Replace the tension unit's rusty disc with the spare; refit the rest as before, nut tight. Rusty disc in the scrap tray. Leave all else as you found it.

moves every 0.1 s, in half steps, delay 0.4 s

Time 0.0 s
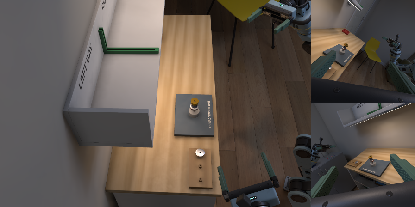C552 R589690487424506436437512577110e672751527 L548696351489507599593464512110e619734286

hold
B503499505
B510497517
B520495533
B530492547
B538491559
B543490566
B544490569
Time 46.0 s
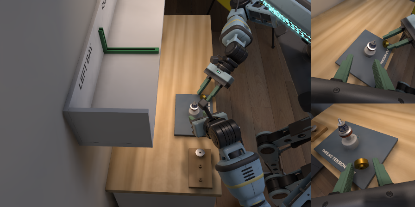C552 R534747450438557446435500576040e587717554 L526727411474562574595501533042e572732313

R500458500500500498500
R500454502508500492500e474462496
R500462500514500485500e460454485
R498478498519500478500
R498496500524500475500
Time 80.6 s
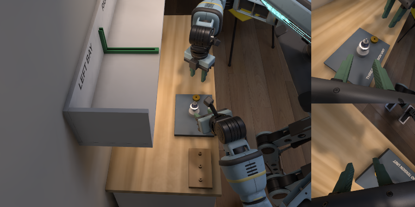C552 R530737466500600500577500437040e562689536 L532731414474562574594500533041e574734312

R497506487 L505496485
hold
hold
hold
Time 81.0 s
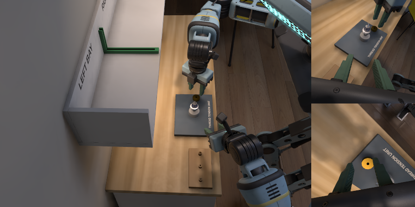C552 R528742452500600500577500437040e555691524 L538726396474562574594500534041e587726296

R502512498
R505524497
R505530497
R502526498
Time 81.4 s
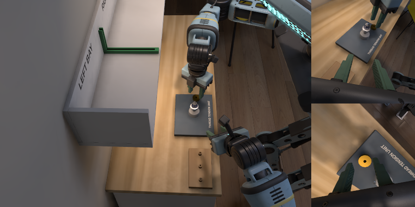C552 R527743450500600500577500437040e554692523 L539725394474562574594500533041e589725294

R500518500
R500510500
hold
hold
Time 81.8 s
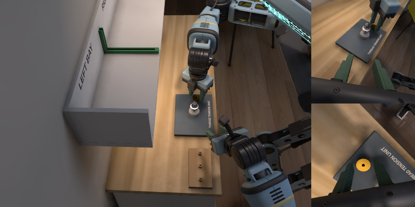C552 R528748450500600500577500437040e554694523 L539725394474562574594500533041e589725294

R500500500500500500460
hold
hold
hold
hold
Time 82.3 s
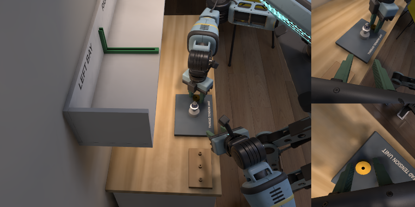C552 R528750450500600500577500437040e554695523 L539725394474562574594500533041e589725294

hold
R500476500e498480498
R498448500500498500500
R497418493500496500500
R498406483
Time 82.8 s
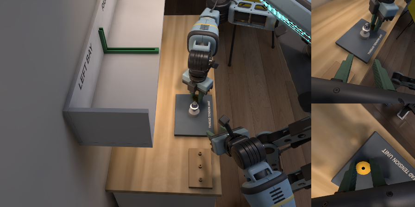C552 R528750450500600500577500437027e554695523 L539725394474562574594500533041e589725294

R492424451500498500500
R486454423
R485482421
R489498440
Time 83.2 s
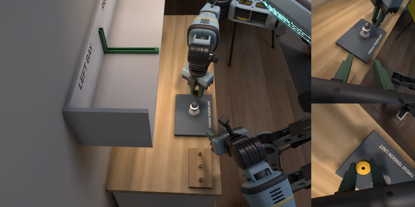C552 R528740449500600500578500438027e553689522 L539725394474562574594500533041e589725294

R495504468500500502500
hold
R500502500
hold
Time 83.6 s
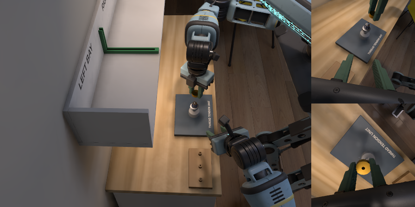C552 R525728436501600500579499439027e549684509 L539725394474562574594500533041e589725294

hold
hold
R500508500
R500516502e500498500
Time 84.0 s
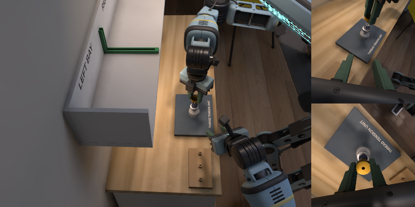C552 R525729432500600500579500438027e548684505 L539725394474562574594500533041e589725294

R500518502e501502504
R500514500
R500510500
R500504500
hold
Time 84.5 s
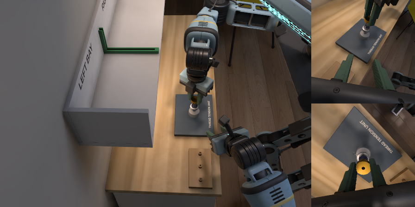C552 R524731432500600500579500438027e548684505 L539725394474562574594500533041e589725294

hold
R500504500500546500500
R500504500500592500500
R500504500500610500500
R498504502500614502500
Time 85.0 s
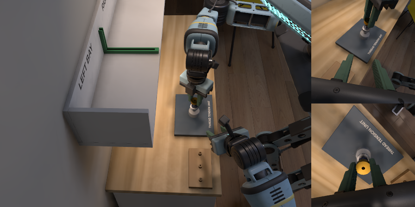C552 R524732432500600500579500438027e548685505 L539725394474562574594500533041e589725294

R498504502502614502500e502490502
R498504502502614502500
R497504503502614502500
R499504504502614502500
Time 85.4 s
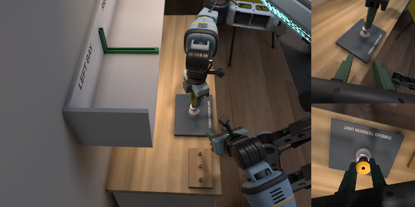C552 R525732432500600500527499404027e548685505 L539725394474562574594500533041e589725294

R499504504502614502500e502490502
R499504506502614502500
R499504506502614500500
R499504506502614500500
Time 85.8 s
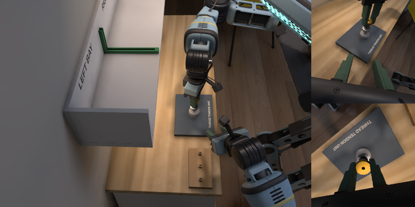C552 R525732431500600499447500415027e548683505 L539725394474562574594500533041e589725294

R501504506502614500500e502484500
R501502506502614500500
R503502507502614500500
R503502507502614500500
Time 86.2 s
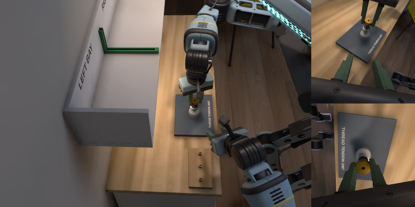C552 R524732431500600499401500483027e548682505 L539725394474562574594500533041e589725294

R503502507502614500500
R503502507502614500500
R505502505504614501500
R505502505504614501500e504482501
